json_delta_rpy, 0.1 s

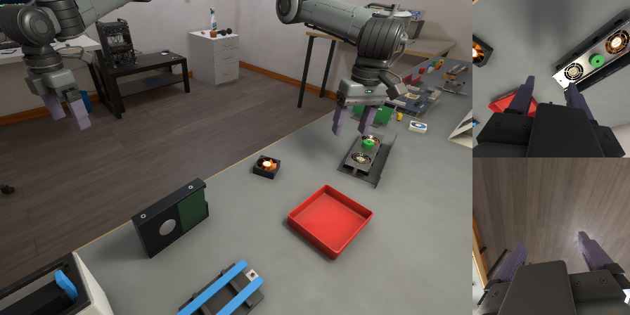R 562 -152 144, 0 0 -100, 0 -100 0, 94. L 234 471 129, 0 0 -100, -54 84 0, 58. Base. Camera 838 474 439, -70 -38 -61, -48 88 1

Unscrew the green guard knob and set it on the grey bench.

{"left": {"position": {"x": -14.0, "y": 9.5, "z": -5.0}, "rotation": {"roll": 0.1, "pitch": 0.0, "yaw": -11.9}, "grip": 0.58}}
